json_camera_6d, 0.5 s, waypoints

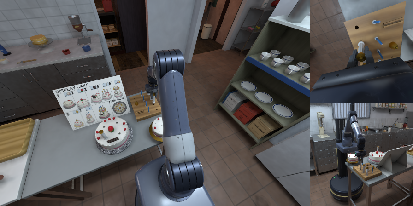R -9 -49 900, 0 65 76, -92 29 -25, 22. Base. Camera 779, 0 -65 -76
{"arm": {"position": [-0.009, -0.049, 0.900], "rotation": [0.384, 0.704, -0.598, -0.923, 0.290, -0.252], "gripper": 0.022}, "base": [0.000, 0.000, 0.000]}

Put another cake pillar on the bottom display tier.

{"arm": {"position": [-0.053, -0.063, 0.808], "rotation": [0.384, 0.703, -0.599, -0.923, 0.290, -0.252], "gripper": 0.000}, "base": [0.000, 0.000, 0.000]}
